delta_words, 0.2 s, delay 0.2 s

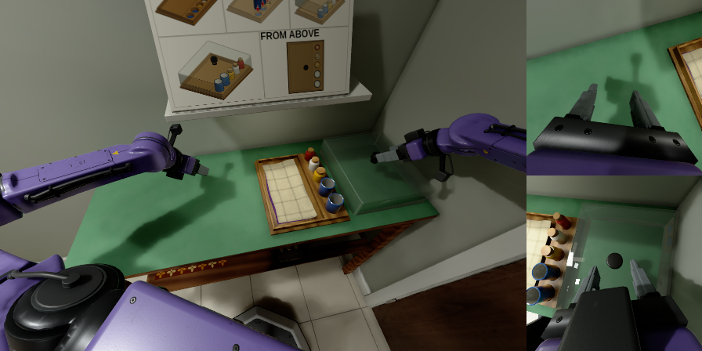R 402 450 467, -31 79 53, 86 0 51, 57. L -223 495 442, 18 84 51, 95 -1 -32, 59. Base. Head 19 50. Camera 582, 0 77 64, 100 0 0

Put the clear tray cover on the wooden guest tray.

R left 1 down 2 away 3 tipaway 0 L left 27 up 3 away 1 tipaway 0 B500500500
